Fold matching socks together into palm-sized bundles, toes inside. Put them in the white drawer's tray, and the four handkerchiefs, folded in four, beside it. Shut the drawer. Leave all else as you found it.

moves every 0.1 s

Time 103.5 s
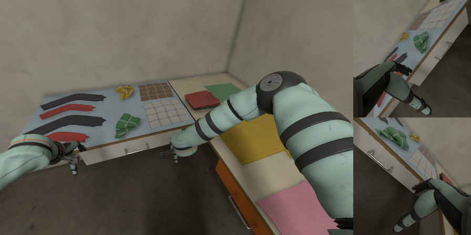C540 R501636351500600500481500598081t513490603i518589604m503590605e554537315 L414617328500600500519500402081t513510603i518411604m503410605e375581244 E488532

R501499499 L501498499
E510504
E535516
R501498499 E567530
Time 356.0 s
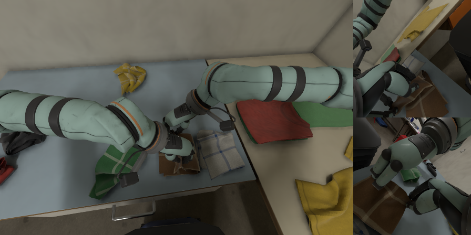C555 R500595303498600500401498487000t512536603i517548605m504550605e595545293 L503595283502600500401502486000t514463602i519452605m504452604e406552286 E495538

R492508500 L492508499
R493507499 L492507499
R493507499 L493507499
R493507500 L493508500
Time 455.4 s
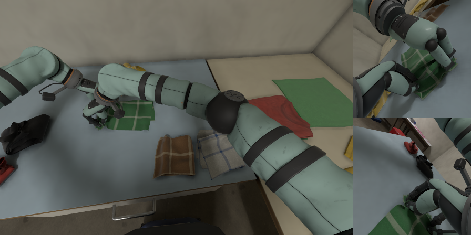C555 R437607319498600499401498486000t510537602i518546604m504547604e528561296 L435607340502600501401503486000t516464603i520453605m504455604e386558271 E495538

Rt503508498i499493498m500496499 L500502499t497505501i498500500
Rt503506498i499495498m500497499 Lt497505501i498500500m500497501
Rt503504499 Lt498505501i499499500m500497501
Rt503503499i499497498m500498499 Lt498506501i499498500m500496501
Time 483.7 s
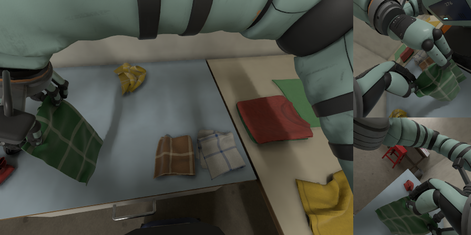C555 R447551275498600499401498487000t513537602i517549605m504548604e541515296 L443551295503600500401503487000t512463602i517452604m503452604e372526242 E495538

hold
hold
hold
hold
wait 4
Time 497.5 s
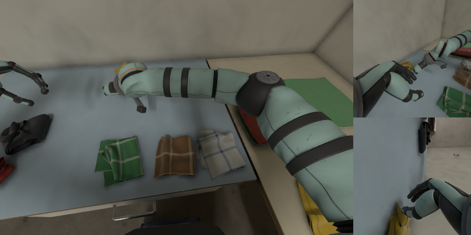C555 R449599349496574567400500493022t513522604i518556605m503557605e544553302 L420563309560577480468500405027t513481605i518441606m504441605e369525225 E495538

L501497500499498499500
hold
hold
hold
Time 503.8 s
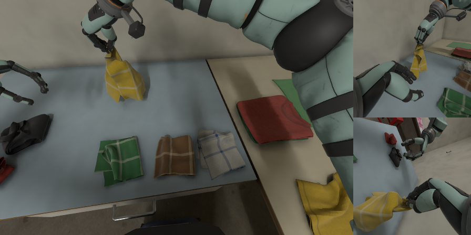C555 R458551341498593537400500493000t514539602i518544605m503541603e548524300 L420562309561577481470500405027t513481605i518441606m504441605e368525225 E495538

R509466485492500500500
R509466484492500500500m501493496
R510467485491500499500
R510468484491500499500t504526485
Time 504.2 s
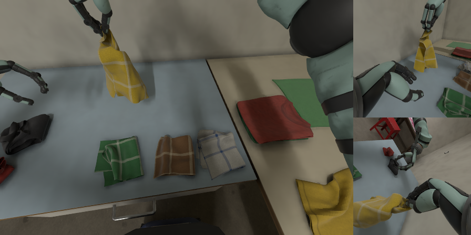C555 R461537334498597525400500493000t513539602i518544605m503541603e548517298 L420562310561577481470500405027t513481605i518441606m504441605e368525225 E495538

R509471484492500499500
R509473484493500499500
R508476485493500499500
R507478485493500500500t504526484
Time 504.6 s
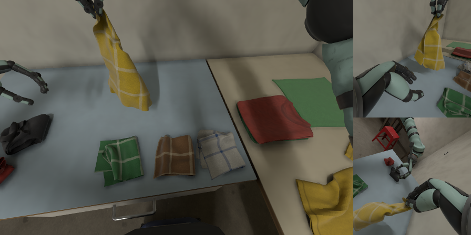C555 R464526327499599514400500493000t513539603i518544605m503541604e548511295 L420562310561577481470500405027t513481605i518441606m504441605e368525225 E495538

R507480485494500500500i498479489e500488494
R507481484495500500500e501490495
R507482484496500499500e501495496
R507484484495500499500e497498499
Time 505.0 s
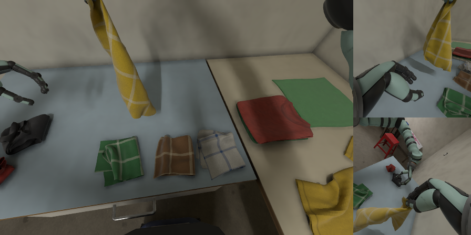C555 R467518321500600507400500493000t513539603i518544605m503541604e549506293 L420563310561577481470500405027t513481605i518441606m504441605e368525225 E495538

R506486486495500500500e497499500
R505488488496500500500i498478488e498501500
R504490490497500500500e496502501
R503493493497500500500e495502501
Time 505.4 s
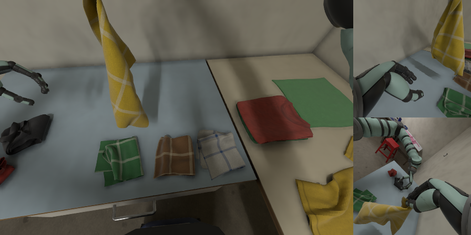C555 R468514316500600501400500493000t513539603i518544605m503541604e549506293 L420563310561577481470500405027t513481605i518441606m504441605e368525225 E495538

Re496503501
R502498498
hold
R502498499500500500500
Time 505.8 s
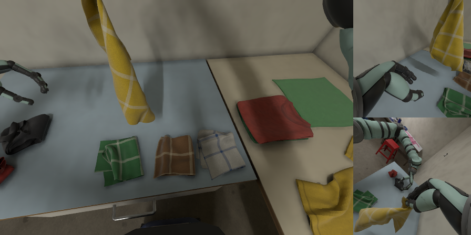C555 R469513316500600500400500493000t513539603i518544605m503541604e549506293 L420562310561577481470500405027t513481605i518441606m504441605e368525225 E495538

hold
hold
hold
hold
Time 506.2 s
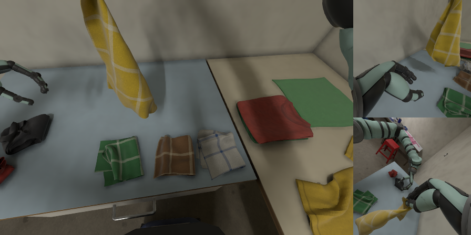C555 R469513316500600500400500493000t513539603i518544605m503541604e549506293 L420563310561577481470500405027t513481605i518441606m504441605e368525225 E495538

hold
hold
hold
hold
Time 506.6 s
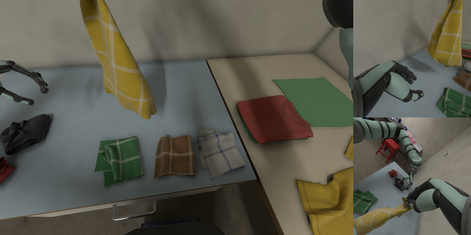C555 R469513316500600500400500493000t513539603i518544605m503541604e549506293 L420563310561577481470500405027t513481605i518441606m504441605e368525225 E495538

hold
hold
hold
hold
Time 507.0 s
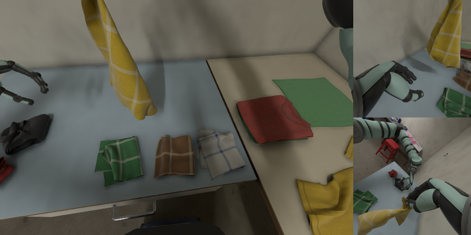C555 R469513316500600500400500493000t513539603i518544605m503541604e549506293 L420563310561577481470500405027t513481605i518441606m504441605e368525225 E495538

hold
hold
hold
hold
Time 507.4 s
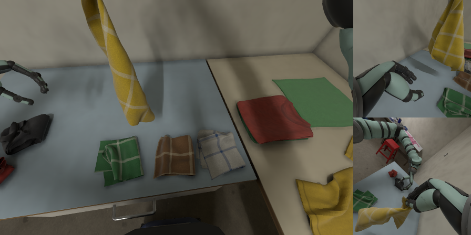C555 R469513316500600500400500493000t513539603i518544605m503541604e549506293 L420563310561577481470500405027t513481605i518441606m504441605e368525225 E495538

hold
hold
hold
hold
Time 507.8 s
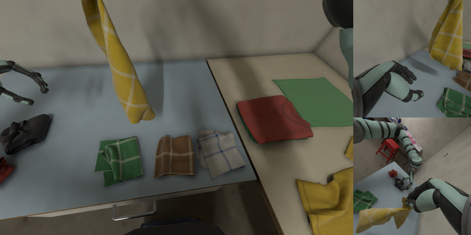C555 R469513316500600500400500493000t513539603i518544605m503541604e549506293 L420563310561577481470500405027t513481605i518441606m504441605e368525225 E495538

hold
hold
hold
hold
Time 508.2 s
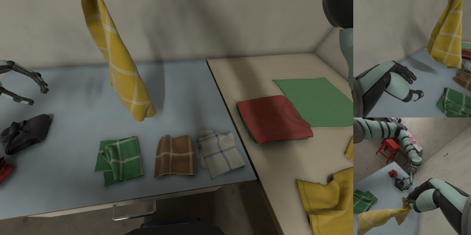C555 R469513316500600500400500493000t513539603i518544605m503541604e549506293 L420563310561577481470500405027t513481605i518441606m504441605e368525225 E495538

hold
hold
hold
hold
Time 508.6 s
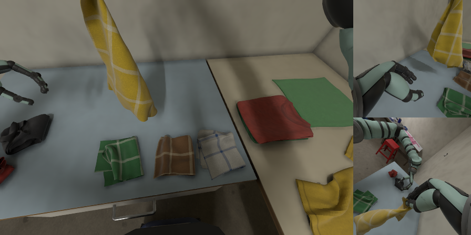C555 R469513316500600500400500493000t513539603i518544605m503541604e549506293 L420563310561577481470500405027t513481605i518441606m504441605e368525225 E495538

hold
hold
hold
hold
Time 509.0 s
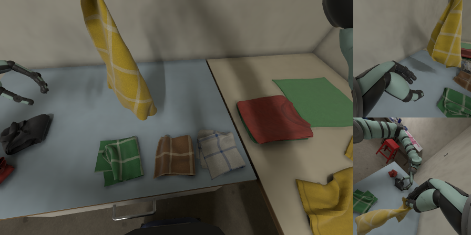C555 R469513316500600500400500493000t513539603i518544605m503541604e549506293 L420563310561577481470500405027t513481605i518441606m504441605e368525225 E495538

hold
hold
hold
hold
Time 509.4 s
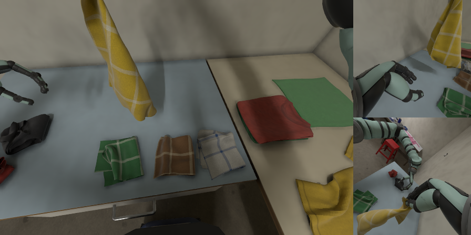C555 R469513316500600500400500493000t513539603i518544605m503541604e549506293 L420563310561577481470500405027t513481605i518441606m504441605e368525225 E495538

hold
hold
hold
hold
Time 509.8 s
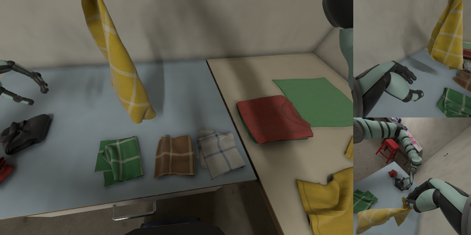C555 R469513316500600500400500493000t513539603i518544605m503541604e549506293 L420563310561577481470500405027t513481605i518441606m504441605e368525225 E495538

hold
hold
hold
hold
hold
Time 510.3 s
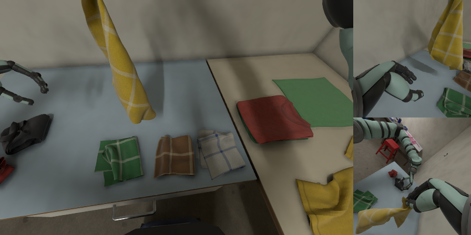C555 R469513316500600500400500493000t513539603i518544605m503541604e549506293 L420563310561577481470500405027t513481605i518441606m504441605e368525225 E495538

hold
hold
hold
hold
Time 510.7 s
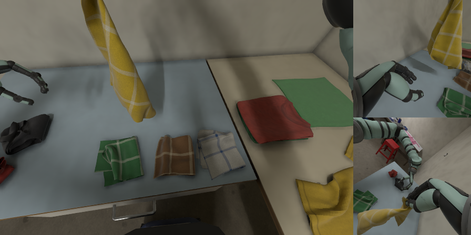C555 R469513316500600500400500493000t513539603i518544605m503541604e549506293 L420563310561577481470500405027t513481605i518441606m504441605e368525225 E495538

hold
R501498498500499500500 L502498499500501499500
R501498498500497500500 L503497500
R502498498500496500500e493507503 L505497501500502499500e498511508
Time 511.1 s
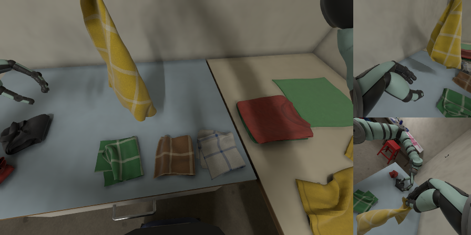C555 R469513315500600500400500490000t513539603i518544605m503541604e548506293 L421562310562576480469500405027t513481605i518441606m504441605e368525225 E495538

R502498497500495500500e493509503 L508496502499502498500t499499500i500501500
R502498496500494500500 L511495503499502498500
R502497496500494500500 L513494503500503498500
R503497496500494500500 L514493503499503498500
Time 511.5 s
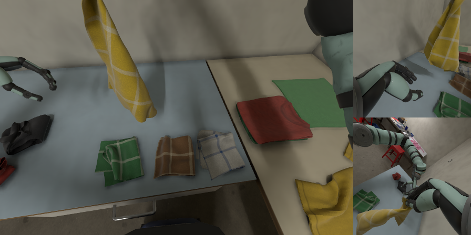C555 R469513315500600500402500482000t513539603i518544605m503541604e546509294 L425561312563574476465500406026t512480605i518442606m504441605e368530230 E495538

R503497496500494500500 L515492504499503498500
R502497495500493500500e490506501 L516492505500503498500
R502496495500493500500e489508501 L517493506499503498500m500501500
R503496495500493500500 L518493506499503497500
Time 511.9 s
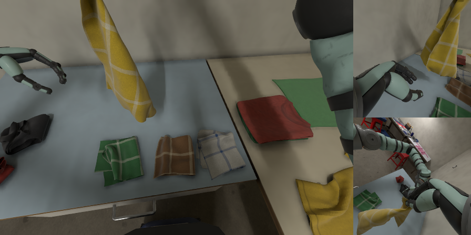C555 R469512313500600500404500472000t513539603i518544605m503541604e543510294 L432558314564571472460499408026t512480605i518442606m504441605e368535236 E495538

R503496495500493500500 L518491505499503497500
R503496495500493500500 L518491505499503498500
R503496494500493500500e491503499 L517492505500503498500
R503497495500493500500e489505500 L516493505500503497500
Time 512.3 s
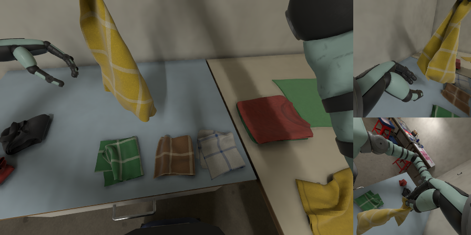C555 R470511311500600500408500461000t513539603i518544605m503541603e541510294 L439555317565569468456500410025t512480605i518442606m504442605e370538244 E495538

R502497496500493500500e489504499 L516493505499503497500
R502497496500494500500m501493496 L515493505499503498500
R502498495500494500500 L513494503499503498500
R502498496500495500500 L511495503
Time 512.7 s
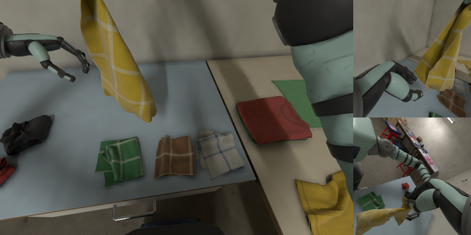C555 R470511310500600500412500453000t515539603i518544605m505540603e538511294 L445553319566566463452500412025t512480605i518442606m504442605e372541250 E495538

R502497497500495500500t503527484 L509496502500502499500
R502498497500495500500 L507496501500502498500
R502498497501496500500e491504499 L505497501
L503498500500501499500
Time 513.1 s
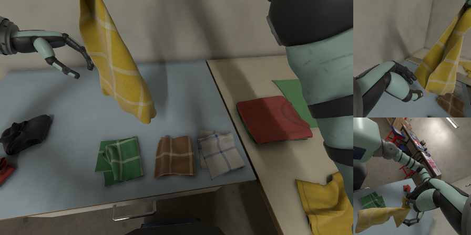C555 R471510310500600500415500447000t515539603i518544605m505540603e536511293 L448552320566564462450500414025t512480605i518442606m504442605e373542253 E495538

L501498499
hold
hold
hold
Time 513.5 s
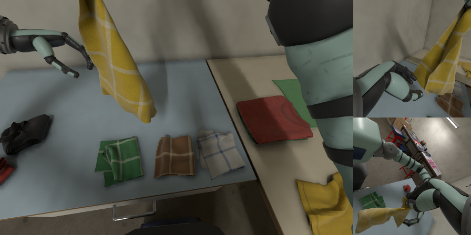C555 R471510310500600500415500447000t515539603i518544605m505540603e536511293 L447552320566564461449500414025t512480605i518442606m504442605e374542253 E495538

hold
hold
hold
R502499498
hold
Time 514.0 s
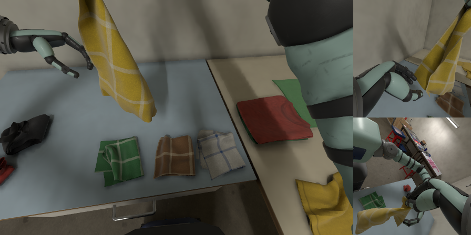C555 R471510310500600500415500447000t515539603i518544605m505540603e536511293 L447552320566564461449500414025t512480605i518442606m504442605e374542253 E495538

hold
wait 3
L503499498500501500500t500499500i500501500m500501500
L505501497500502500500t500498500m500499500
L507503495500503501500m500501500
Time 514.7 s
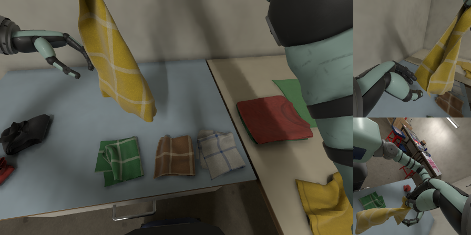C555 R471510310500600500415500447000t515539603i518544605m505540603e536511293 L448552320566564460448500415024t512479605i518443606m504442605e374542254 E495538

L509504494500504501500i500501500m500499500
L510504494500504500500m500502500
L510505493500503500500i500501500
L509505493500502500500
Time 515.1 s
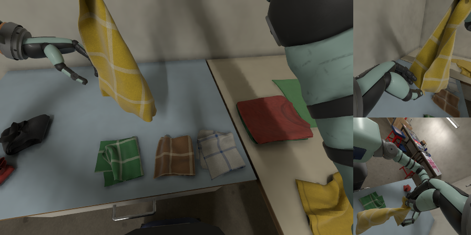C555 R471510310500600500415500447000t515539603i518544605m505540603e536511293 L452555317563564457443500418022t513478605i518443605m504443605e374544255 E495538

L509504493500502500500
L509505494
L509506494
L509506494
